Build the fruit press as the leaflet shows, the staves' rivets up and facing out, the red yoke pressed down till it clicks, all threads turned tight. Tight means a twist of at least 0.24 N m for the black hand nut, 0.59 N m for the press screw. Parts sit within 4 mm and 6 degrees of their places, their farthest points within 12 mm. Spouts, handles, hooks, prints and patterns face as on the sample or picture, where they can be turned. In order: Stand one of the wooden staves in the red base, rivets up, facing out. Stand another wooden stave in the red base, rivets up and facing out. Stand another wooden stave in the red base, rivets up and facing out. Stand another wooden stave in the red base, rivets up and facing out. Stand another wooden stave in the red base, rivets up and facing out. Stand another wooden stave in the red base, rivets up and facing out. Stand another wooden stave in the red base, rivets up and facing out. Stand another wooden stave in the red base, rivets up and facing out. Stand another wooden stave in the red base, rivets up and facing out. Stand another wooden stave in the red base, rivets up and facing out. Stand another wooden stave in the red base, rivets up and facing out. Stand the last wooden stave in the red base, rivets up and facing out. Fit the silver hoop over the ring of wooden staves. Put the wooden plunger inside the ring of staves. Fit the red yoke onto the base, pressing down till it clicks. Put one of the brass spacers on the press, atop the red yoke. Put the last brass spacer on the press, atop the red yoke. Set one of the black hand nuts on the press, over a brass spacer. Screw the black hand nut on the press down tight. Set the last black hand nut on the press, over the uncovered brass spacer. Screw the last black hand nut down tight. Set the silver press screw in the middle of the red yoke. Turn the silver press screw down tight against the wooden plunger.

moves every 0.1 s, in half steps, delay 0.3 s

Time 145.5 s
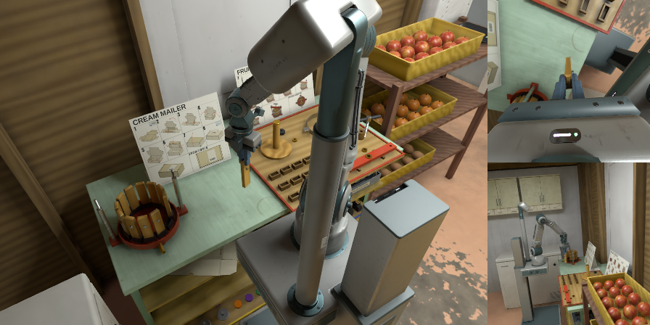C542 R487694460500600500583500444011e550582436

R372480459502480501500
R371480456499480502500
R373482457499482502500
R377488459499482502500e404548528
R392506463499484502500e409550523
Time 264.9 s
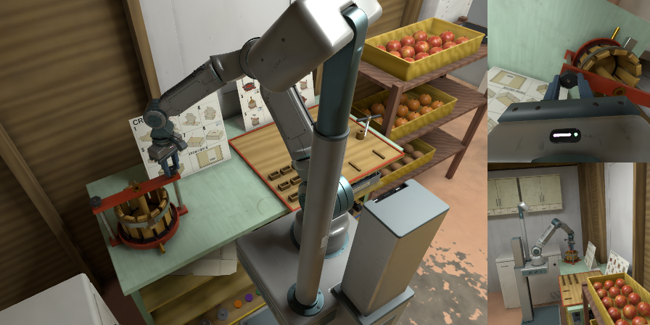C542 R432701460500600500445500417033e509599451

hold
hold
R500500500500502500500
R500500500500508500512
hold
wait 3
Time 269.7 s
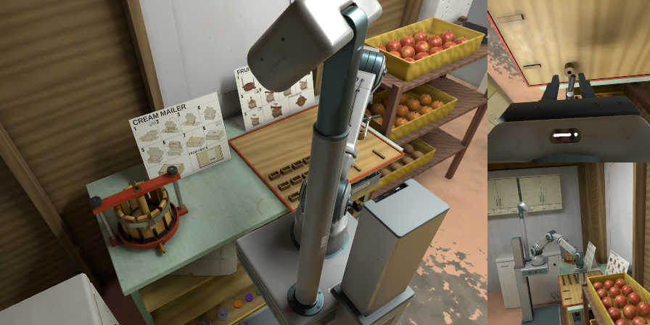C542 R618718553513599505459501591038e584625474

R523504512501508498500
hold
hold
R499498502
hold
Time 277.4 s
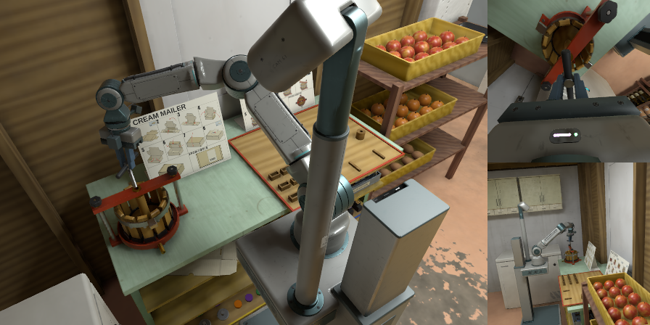C542 R405679444495599485595500470019e495614457

R500510500
R503510499
R500500500500500500500
hold
hold
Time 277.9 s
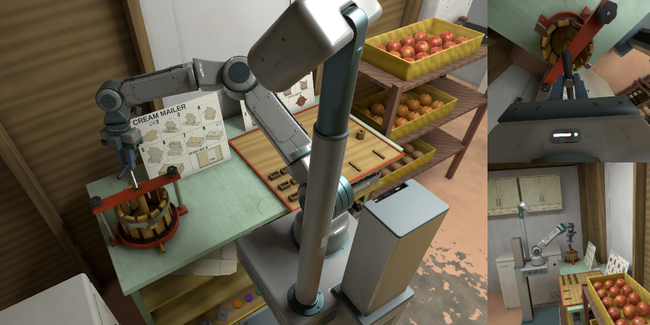C542 R405680444496599484595499470019e495615457

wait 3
R500500500498504499500
R500500500498532499500
R500500500498562499500
R500500500498578499500
R500500500498580499500
R500500500498580499500
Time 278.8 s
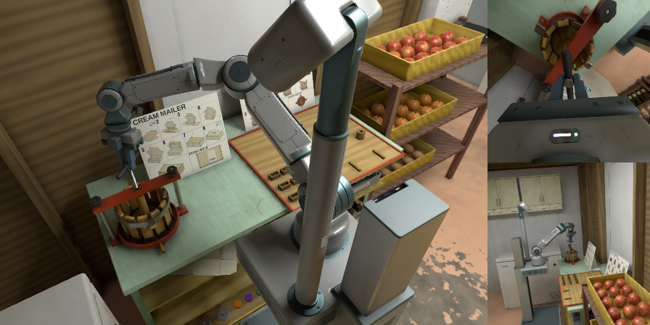C542 R405680444494599485590499457019e496612456

R500500500498580499500e509470473
R500500500498580499500
R500500500498580499500
R500500500498580499500
R500500500498580499500
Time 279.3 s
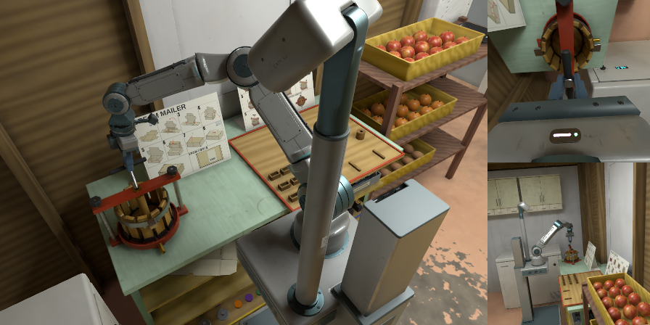C542 R404680444485599493539499408019e499603449

R500500500498580499500e492484467
R500500500498580499500
R500500500498580499500
R500500500498580499500
R500500500497580501500
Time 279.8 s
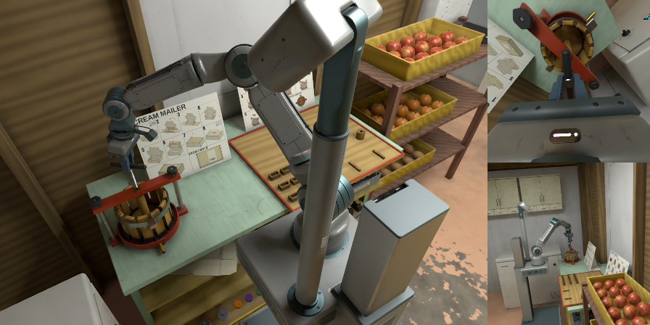C542 R404680444484599504469499405019e498597439

R500500500497580501500
R500500500497580501500
R500500500497580501500
R500500500497580501500e479508483
R500500500497576501500
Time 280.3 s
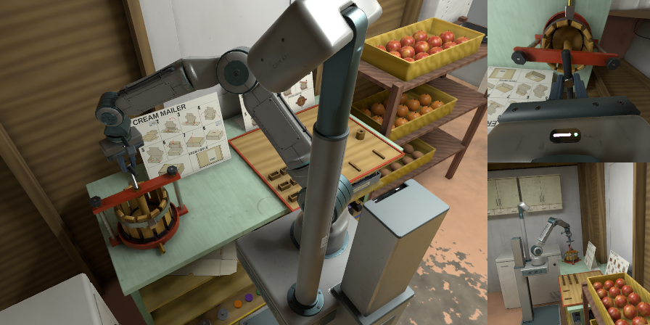C542 R404680445491599513414499448019e494596429

R500500500497548501500
R500500500499520502540
R500500500499504502540
R500500500499500502540
R500500500500498500540
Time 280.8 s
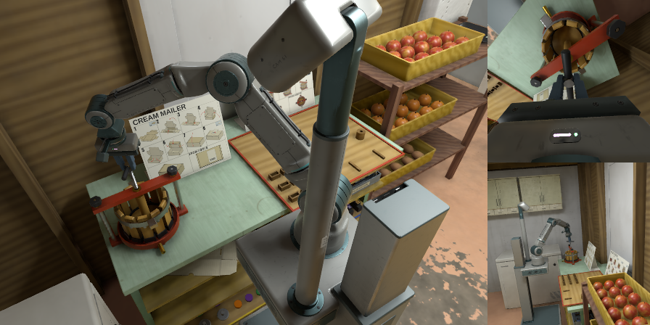C542 R405680445499599516400499503019e490598426

R500500500500498500540
R500500500500500500516
hold
hold
hold
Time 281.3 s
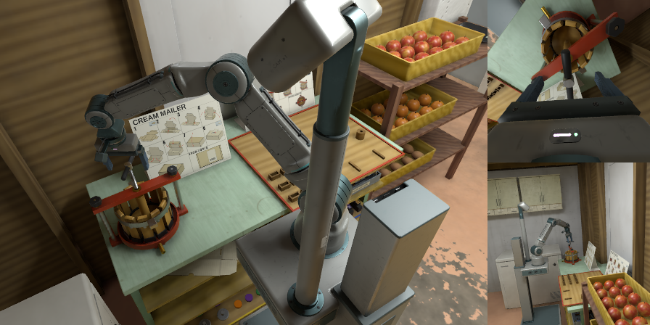C542 R404680445499599516400498503110e490597426

hold
R493500486494498500500
R483500472487494499500
R467502463486490498500
R454504460486488498500
R437504457486484498500
R428502464486480498500
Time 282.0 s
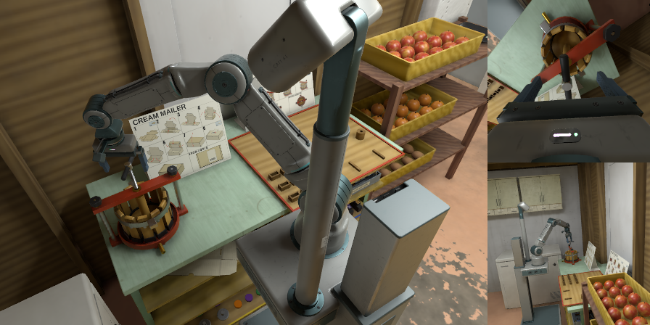C542 R402680441499599511400499501110e487600427

R423502493492478499500
R424502523497476501500
R450504553499474502500
R490502572500474500500
R536498571499474502500
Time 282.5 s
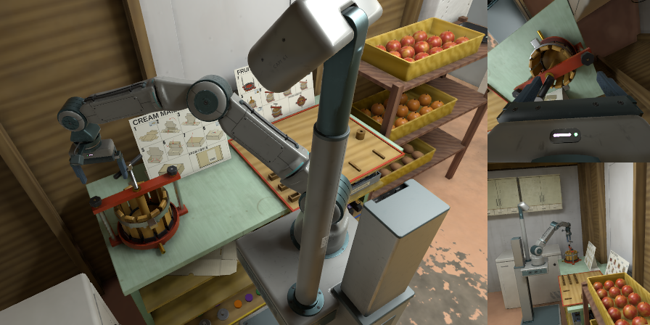C542 R385681435500600500401500485110e471618426

R571500548499474502500e568434549
R590498502502474501500e586410533
R591500461503474499500
R562500422501474498500
R527500401498474499500
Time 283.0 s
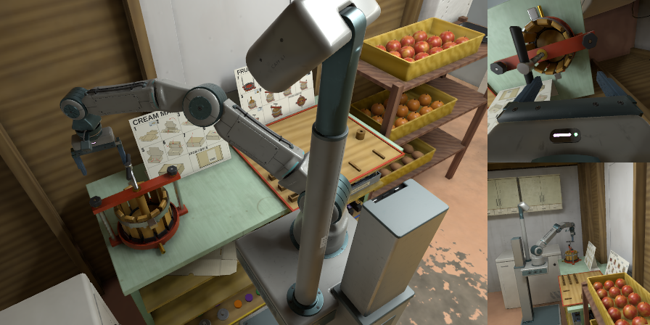C542 R390682448499600500407499463110e480612435

R480500406498474499500
R445502428500474500500
R423502471500474500500
R424502512500474500500
R452502554500476500500
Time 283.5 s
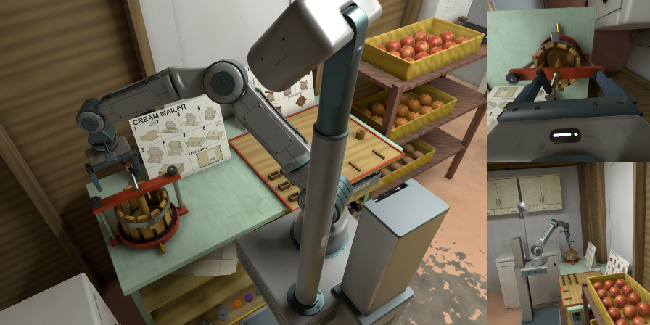C542 R399682430499600500417499444110e485603431

R488504577500476500500
R536502575500474500500
R573502555500474500500
R595500515500474500500e585430535
R599498475500474500500e585426515
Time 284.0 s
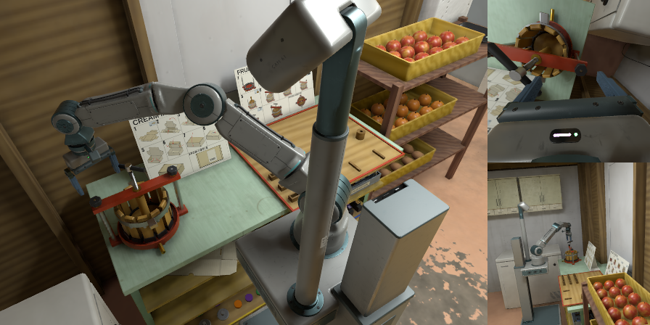C542 R386683436500600500434500425110e476615433

R576500434500474500500e560440490
R539500408500474500500e526464474
R492502408501474498500e485498472
R453502429501474498500
R431502468498474499500
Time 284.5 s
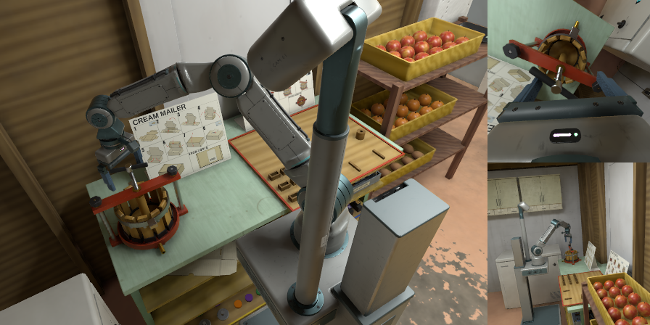C542 R407683433499600500454499411110e492600435

R427502509498474499500
R450502555500474500500
R485502580500474500500
R531500584499474502500
R569500569499474502500
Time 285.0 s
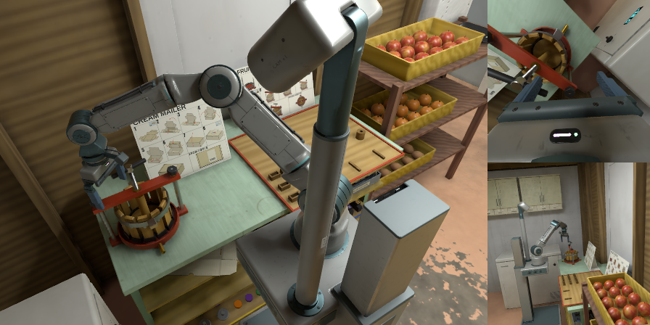C542 R394683423500600500476500403110e480610433

R596500530502474501500e583444534
R603500490502476501500
R582502447500476500500
R548502418501474498500
R498502415501474498500
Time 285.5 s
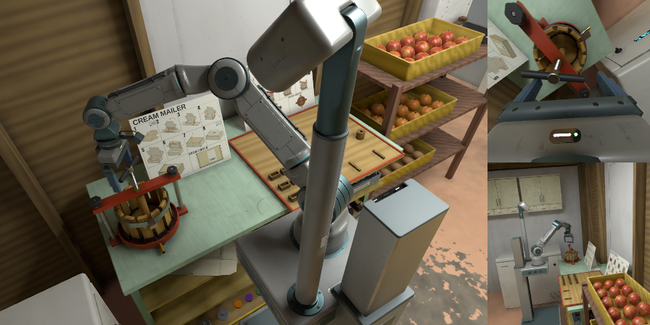C542 R407684438499600500500500400110e495601442

R459500430499474497500
R434502471498474499500
R426502513500474500500
R447502556500474500500
R479502584500474500500
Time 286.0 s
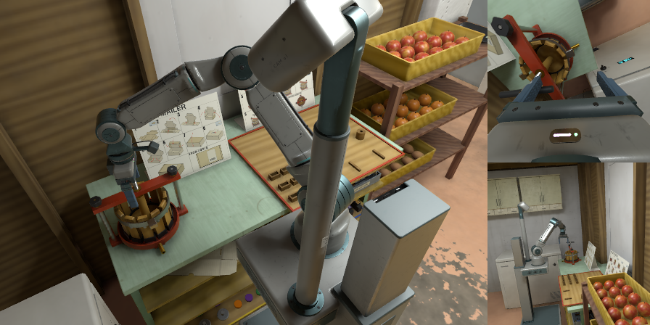C542 R410684421500600500522500402110e492601437

R525502592499474502500e532506550
R563502579499474502500e562482549
R590502543500476500500e582460533
R600500504500476500500e584450512
R584500458500476500500e563454493
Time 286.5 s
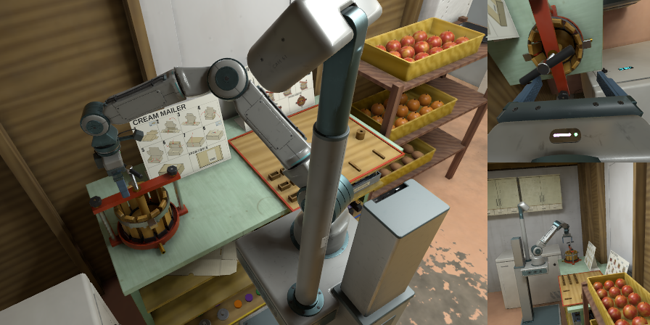C542 R405684436500600499545499411110e493606446

R552500430501474498500
R504502422501474498500
R462502433500474500500
R432502470500474500500
R423502510500474500500
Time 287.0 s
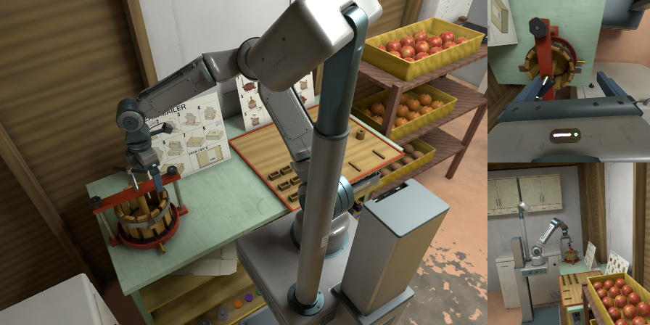C542 R423685431500600500564500423110e505597445

R438502557498474499500
R467502588500474500500
R511502600500474500500e524518547
R553502588499474502500e556496549
R583502555499474502500e580474537
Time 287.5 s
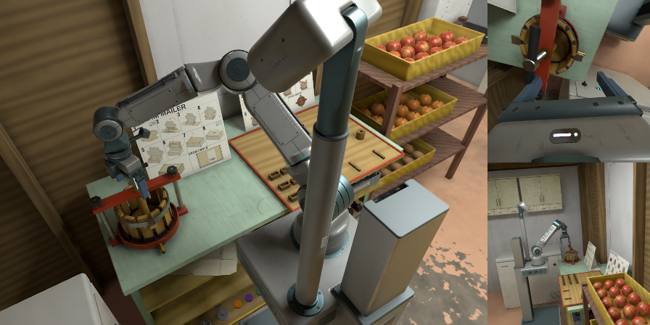C542 R408685432500600499580499440110e493608448

R596500518502476501500e583460519
R581500470503476499500
R552500437501474498500
R505502424498474499500
R464502434498474499500
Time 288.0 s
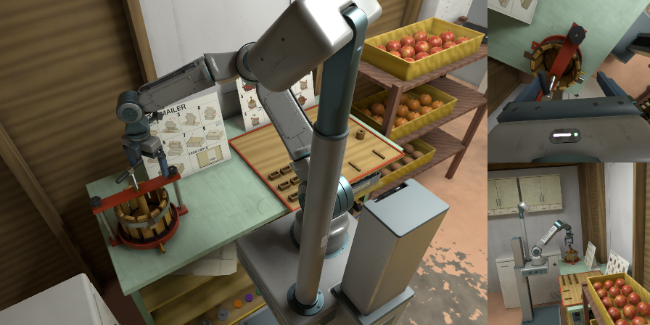C542 R424686446499600500592501460110e510602455

R437502464500476500500
R429502493500478500500
R439502518500482500500
R453502531500486500500
R469500533500490500500
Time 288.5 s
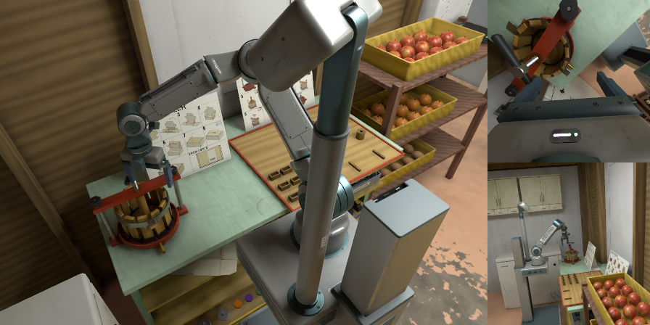C542 R419686432500600500598500481110e501605452

R482500527499494502500
R491500516
hold
hold
hold
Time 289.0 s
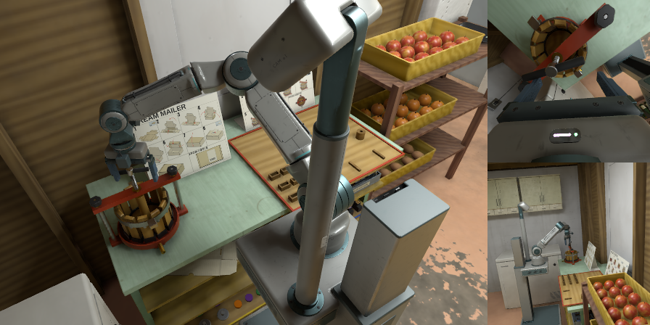C542 R410686439500600499600500491110e496611454

R498500510500498500500
R496500520500494500500e498512510
R495500528500494500500e499514513
R498500527502496501500e503510510
R500500517e502504505
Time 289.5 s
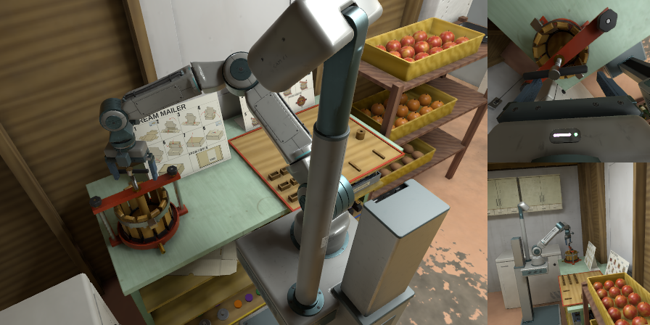C542 R410686440500600499600500493110e496611454

R500500506500500500500
hold
hold
R491500501500500500460
R482500501500500500460
